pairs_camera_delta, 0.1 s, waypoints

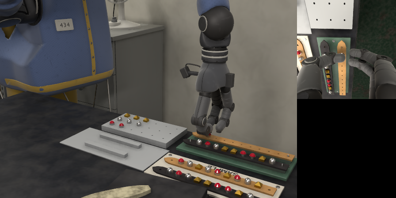R 153 80 902, 0 95 31, 59 -25 77, 9, tips 0 -14 155, 15 17 160, -15 17 160. Base. Camera 396, 0 -95 -32

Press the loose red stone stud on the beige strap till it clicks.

position x=+3 y=-4 z=+2 rotation rx=+0.5 ry=-0.4 rz=-0.1 grip=+13 thumb thumb_x=+0 thumb_y=-13 thumb_z=+12 index index_x=+0 index_y=+0 index_z=+1 middle middle_x=+0 middle_y=+0 middle_z=+0 | base forward=+0 left=+0 turn_left=+0.0
